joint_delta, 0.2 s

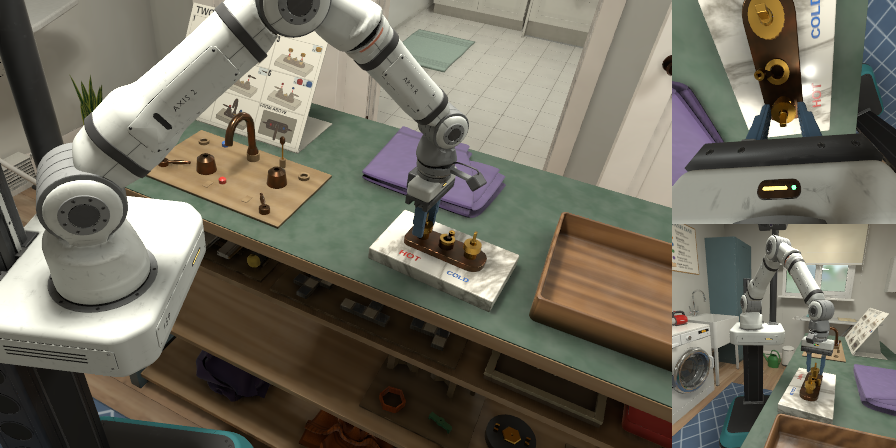R joints -28 44 91 0 44 58, 585 276 73, 1 0 -100, -50 -86 0, 38. Torso joints 579. Base. Camera 461 -622 753, -5 79 -61, 99 10 6

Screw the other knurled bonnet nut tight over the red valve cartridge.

R501500500502500223500 B500500500
